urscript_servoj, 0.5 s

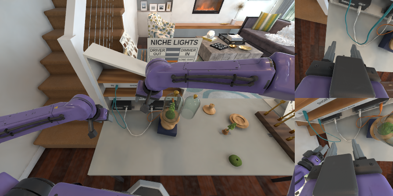R joints 132 16 69 104 -50 -64 94, 460 75 302, 30 30 -91, 12 -95 -27, 50. L joints 153 84 26 142 -79 -86 92, 403 271 177, 35 -3 -94, 14 -99 9, 49. Torso joints 758. Base. Camera 129 11 674, 68 9 -73, 14 -99 0
servoj([2.2955, 0.2788, 1.2048, 1.8076, -0.8643, -1.1215, 1.6484]) # right
rq_move(119) # right
servoj([2.6688, 1.4614, 0.4571, 2.4788, -1.3723, -1.4958, 1.6063]) # left
rq_move(122) # left
set_torso([0.758])
set_base([0.000, 0.000, 0.0000])

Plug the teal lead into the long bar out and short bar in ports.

halt
